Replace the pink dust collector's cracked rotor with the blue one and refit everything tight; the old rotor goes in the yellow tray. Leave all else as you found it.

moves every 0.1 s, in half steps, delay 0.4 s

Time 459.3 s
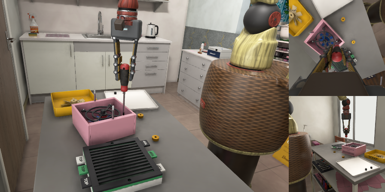C522 R487546424500600500600500498029e561406450

R503496503501384498500
R503496503502382501500
R503498503502382501500
R503498503500384500500
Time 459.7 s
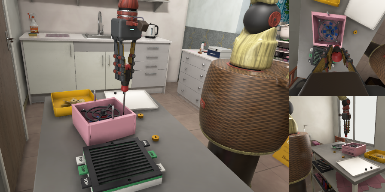C522 R487547424500600499565501576029e561406450

R501498503500384500500
R501498503502382501500
R501498503502382501500
R501498503502382501500
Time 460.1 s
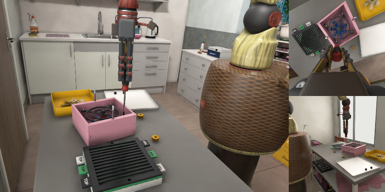C522 R487546424500600500483500599029e561406450

R503498503502384501500
R503496503502384501500
R503496503502382501500
R501498503502382501500
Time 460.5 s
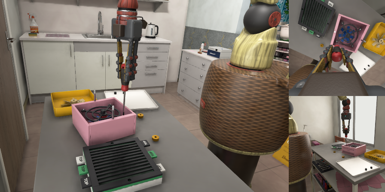C522 R487547424500600500413501549029e561407450

R501500503500392500500
R501506503500432500500
R503512503
R505510504502496501500
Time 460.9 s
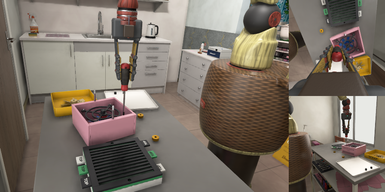C522 R487546424500600500407500464029e561407450

hold
R503512503
Re485502494
hold
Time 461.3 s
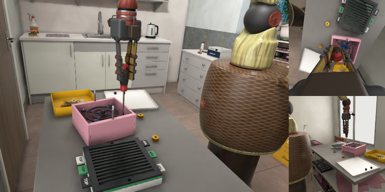C522 R487547424500600500429500430029e560407449

hold
R505512504501552503500
R505512504502602501500
R505512504502620501500
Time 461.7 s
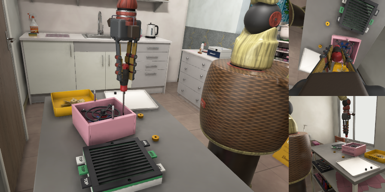C522 R486547424501600500429500429029e560407449

R505512504502620501500
R505512504502622501500
R505512504502622501500
R505512504502622501500
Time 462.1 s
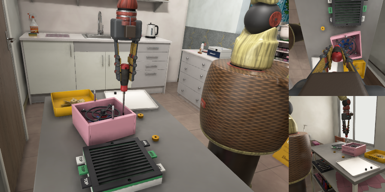C522 R487547424501600500405501469029e560407449

R505512504502622501500
R505510504502622501500
R505510504502622501500
R505510504502622501500
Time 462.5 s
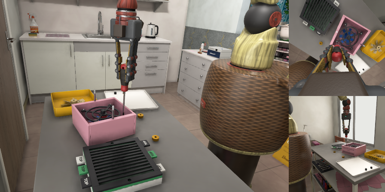C522 R487547424501600500416501555029e560407449

R505510504502618501500
R501496503500470500500
hold
hold
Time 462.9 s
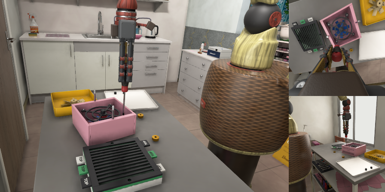C522 R487547424501600500490500600029e560407449

R504496502
hold
R504496502499506502500
R503498503500526500500
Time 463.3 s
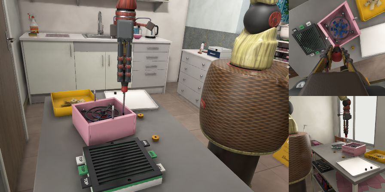C522 R486547424502600500489501599029e560407449

R500498504500544500500
R500500504500550500500
R503500503500544500500
R503500503500526500500
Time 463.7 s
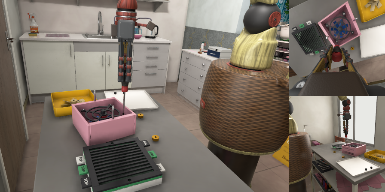C522 R487547424501600500492500600029e560407449

hold
hold
R504500502502494501500
R504498502502486501500
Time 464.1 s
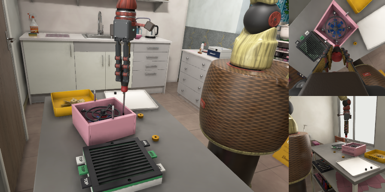C522 R486547424501600499524501597029e560407449

R503494503499488502500
R503488503500494500500
R503488503500498500500
hold
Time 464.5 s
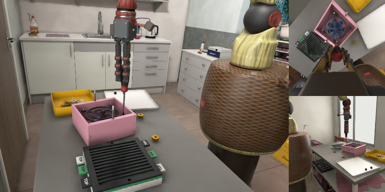C522 R486547424501600500522500597029e560407449

hold
hold
R502482501500502500500
R501464503500506500500
